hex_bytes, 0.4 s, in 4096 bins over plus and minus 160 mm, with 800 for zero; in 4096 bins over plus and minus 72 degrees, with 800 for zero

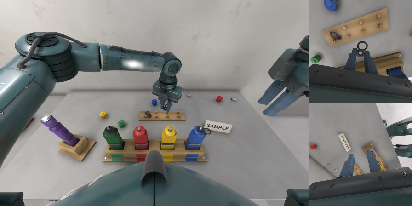R 291 207 198, 0 100 0, -34 0 -94, 33. L 51 376 347, 1 100 1, 86 0 -50, 20. Base. Head 0 45. Camera 498, 0 71 71, 100 0 0

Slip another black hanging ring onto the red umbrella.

5B77938BD8007FE83EB3744E8175157FB7FBC52FFF800800800800800
